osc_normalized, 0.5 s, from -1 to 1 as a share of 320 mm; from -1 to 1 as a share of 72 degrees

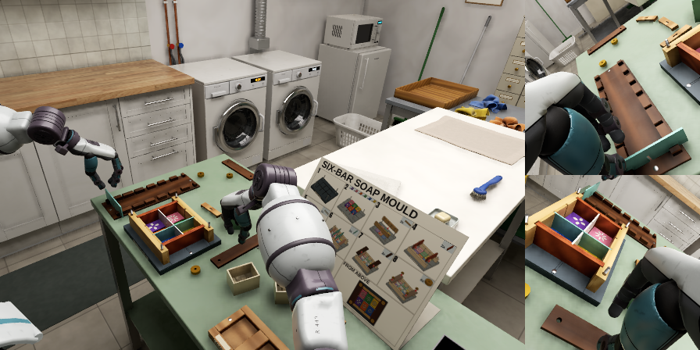R 721 -183 75, 0 0 -100, 26 97 0, 14, tips 22 34 153, 23 82 155, 8 54 93. L 647 296 96, 0 0 -100, -97 25 0, 14, tips 21 -41 153, 34 -75 154, 9 -75 155. Base. Camera 116 -647 728, 72 46 -52, 56 -83 4

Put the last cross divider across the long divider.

[0.000, 0.000, 0.000, 0.000, 0.000, 0.000, 0.76, 0.000, 0.000, 0.000, 0.000, 0.000, 0.000, 0.000, 0.000, 0.000, 0.002, 0.001, -0.132, 0.000, 0.000, 0.000, 0.95, 0.000, -0.017, 0.000, 0.000, 0.018, 0.000, 0.000, 0.019, 0.000, 0.000, 0.000, 0.000]
